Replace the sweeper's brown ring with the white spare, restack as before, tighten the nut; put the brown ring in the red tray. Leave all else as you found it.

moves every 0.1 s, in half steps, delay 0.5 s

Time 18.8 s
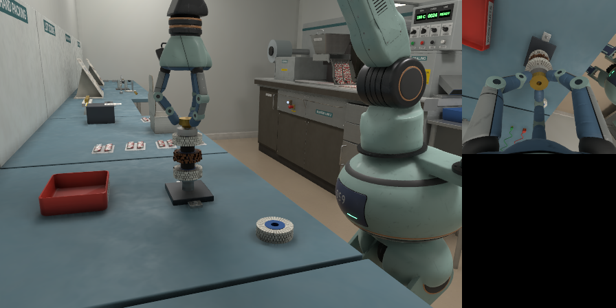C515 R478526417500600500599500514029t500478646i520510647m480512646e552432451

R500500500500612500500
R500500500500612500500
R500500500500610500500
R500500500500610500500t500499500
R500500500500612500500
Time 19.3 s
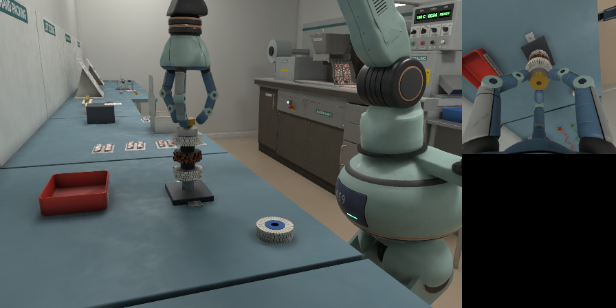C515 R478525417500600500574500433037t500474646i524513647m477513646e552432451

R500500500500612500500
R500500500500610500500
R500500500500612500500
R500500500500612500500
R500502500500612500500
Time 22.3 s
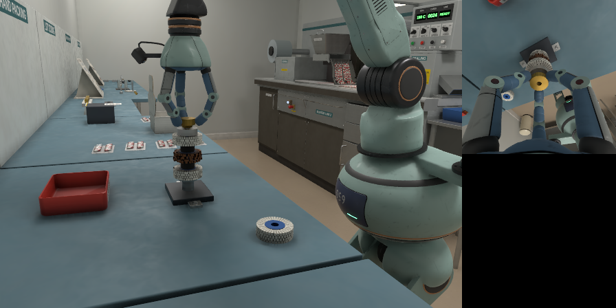C515 R478526418500600500562500578030t500477646i519511647m479512646e551432451

R500500500500404500500m517491491
R500498500500392500500t500513494i482488490m518491491
R500498500498388499500t500514494i481487489m520491490
R500498500498390499500
R500498500500390500500
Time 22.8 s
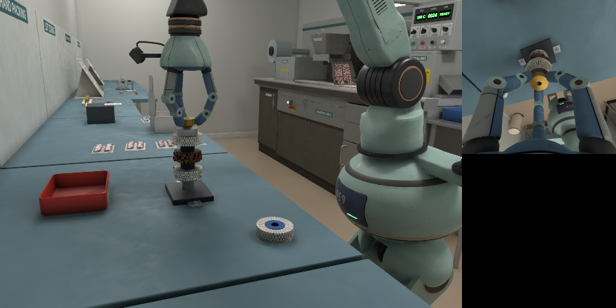C515 R478526417500600500548500588026t500480646i518511646m481510646e551432451

R501498498500386500500t500514493
R501498498500388500500
R500498500500388500500
R500498500500388500500
R500498500500388500500
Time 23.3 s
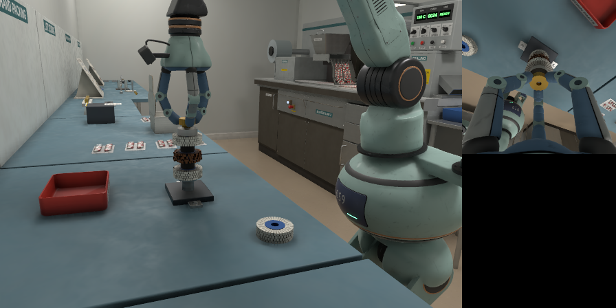C515 R478526418500600500455500589025t500480646i517511646m481510646e552432451

R500498500501390498500
R500498500501390498500
R500498500500388500500
R500498500498388499500i482486489m520492490
R500498500500390500500
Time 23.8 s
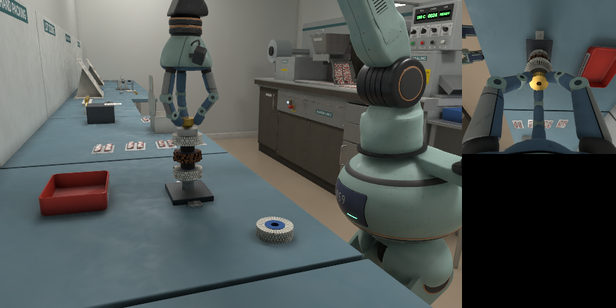C515 R478526418499600500400499505024t500480646i517511646m481510646e552432451

R500498500500390500500
R501498498500388500500
R500498500500388500500
R502498501500390500500
R502498501500388500500
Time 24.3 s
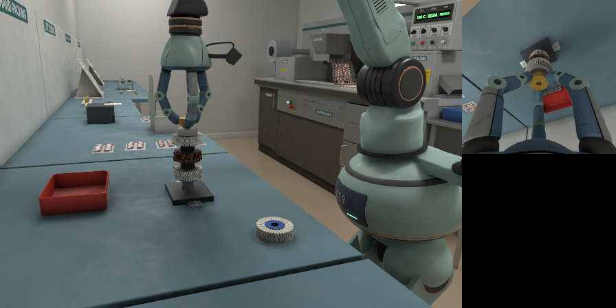C515 R478526418500600500445500417024t500480646i517510646m482510646e552432451

R500498500500388500500
R500498500500388500500
R500498500500388500500
R500498500500388500500
R500498500500396500500
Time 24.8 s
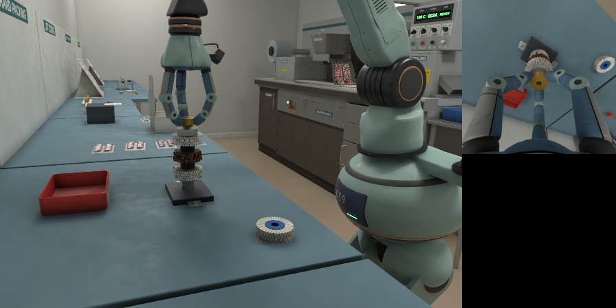C515 R478525417500600500544500410024t500480646i518510646m482510646e552432451

R500498500500436500500
R500498500500476500500
hold
hold
Rt500511495i485491492m514493493
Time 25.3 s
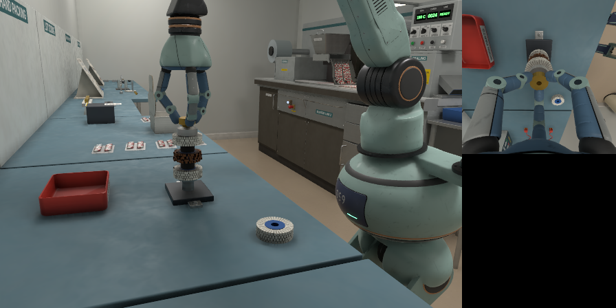C515 R478525417500600500600500493024t500480646i518510646m482510646e552432451

R500500500500506500500t500504499i495497498m505498498
R500500500500524500500t500499500i501500500m499501500
R500498500500544500500t500497500i502501500m497502500
R499500502500574500500t500495500i503502500m496502500
R499500502500598500500
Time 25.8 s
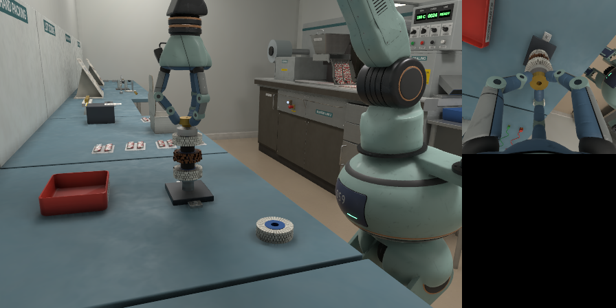C515 R478525417500600500598500521024t500480646i518510646m482510646e552432451

R500500500500608500500t500498500i503502500
R501500498500612500500t500499500i502502500m498501500
R500500500502612501500t500499500
R500500500502612501500
R500500500500612500500m499500501
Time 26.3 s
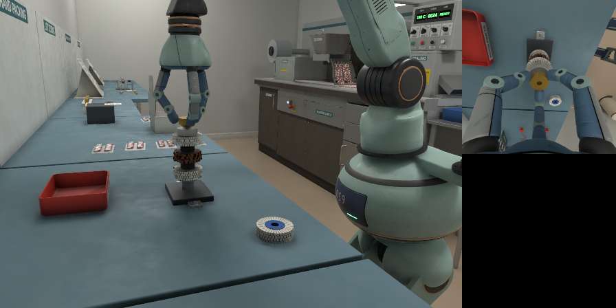C515 R478525418500600500598500479032t500476646i521511647m479513646e552432451

R500500500500614500500i500501500
R500500500500610500500t500499500
R500500500500612500500
R500500500500610500500
R500500500500612500500
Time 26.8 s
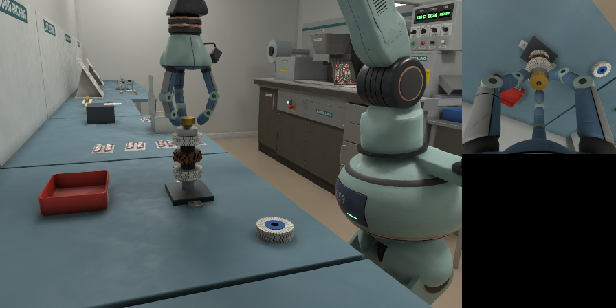C515 R478525417500600500531500405037t500473646i524513647m477514646e552432451

R500500500500612500500
R500500500500610500500
R500500500500612500500
R500500500500612500500
R500500500500612500500
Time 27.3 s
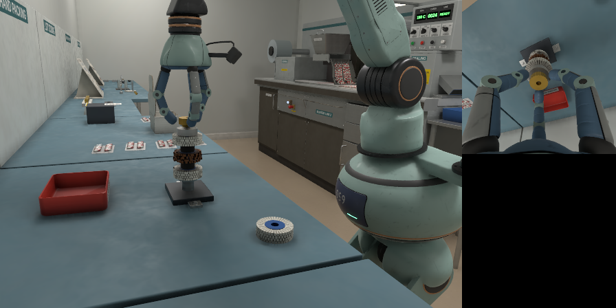C515 R478525417500600500433500425038t500473646i523514647m476514647e552432451

R500500500502612501500
R500500500502610501500
R500500500500612500500
R500500500499610502500
R500500500499612502500
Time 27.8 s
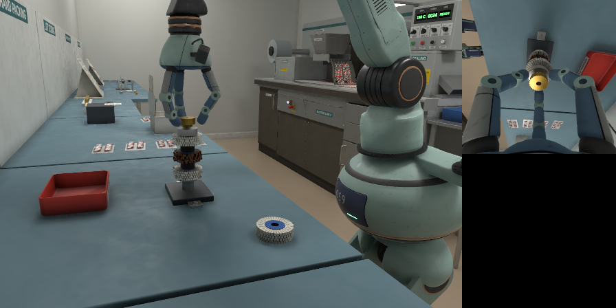C515 R478525417500600500402500520038t500473646i523514647m476514647e552432451

R502500501500610500500
R500500500500610500500
R500500500500612500500
R500500500500604500500
R500500500500566500500
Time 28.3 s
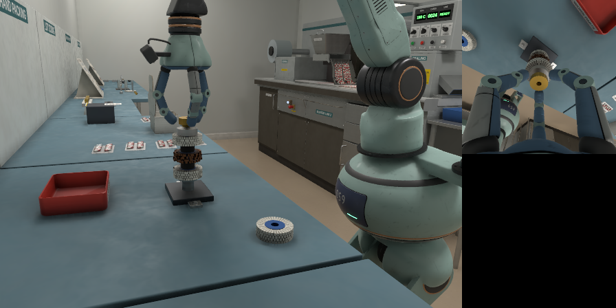C515 R478525417500600500467500595038t500473646i523514647m476514647e552432451

R500500500500524500500
hold
hold
hold
hold
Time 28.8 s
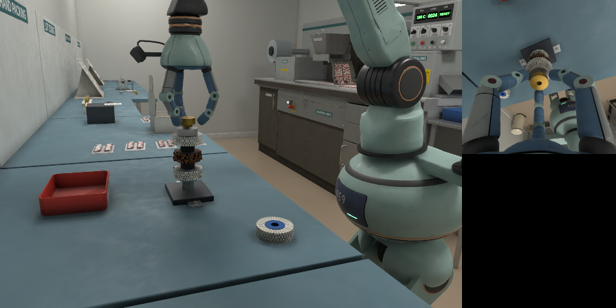C515 R478525417500600500560500580038t500473646i523514647m476514647e552432451

R500502500
hold
R500502500
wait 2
Rt500504501i496497500m505497500
R500500500500498500500
Rt500505500i496497500m505497500
R500500500500498500500t500506500i495497500m505497500
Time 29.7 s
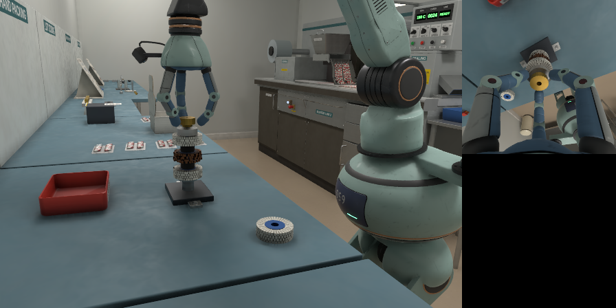C515 R478526417500600500563500578038t500473646i523514647m476514647e552432451

R500500500500494500500t500506500i495497500m501499500
R500500500500490500500t500501500i499500500m502499499
R500500500500480500500t500506497i492495496m510494495
R500500500500462500500t500511494i486491492m517491491
R500500500500430500500t500512494i485490491m517491491
R500500500500404500500i486491492m517492492
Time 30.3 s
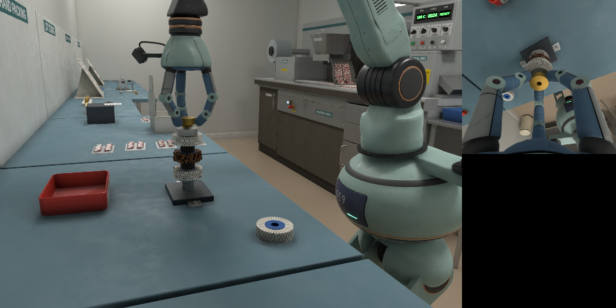C515 R478526417500600500562500578028t500478647i520511647m481511647e552432451

R500498500500394500500i485490492m517492492
R500498500500390500500t500513494i483489490m519491490
R498498499500388500500t500514493i482488489m521490489
R498498499500388500500t500515493i481487488m522490488
R500498500500390500500
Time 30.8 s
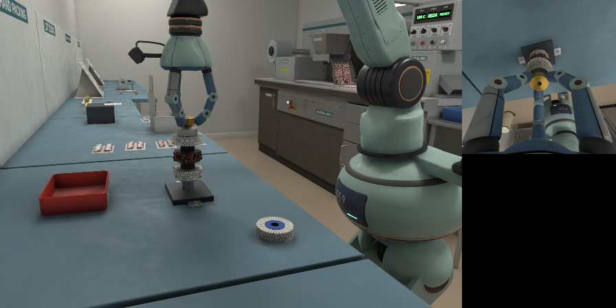C515 R478526417500600500533500594025t500480646i518511647m482510647e552432451

R500498500500388500500
R500498500498388499500
R500498500498388499500
R501498498500388500500
R501498498500388500500
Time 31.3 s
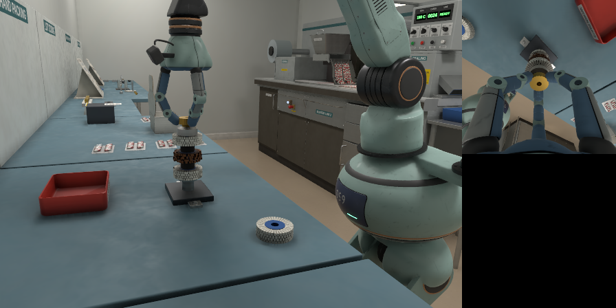C515 R478526418500600500438500578024t500480646i517511646m482510647e552432451

R501498498500390500500
R501498498500390500500
R501498498500390500500i481487489m523491488
R501498498501388498500
R501498498501390498500
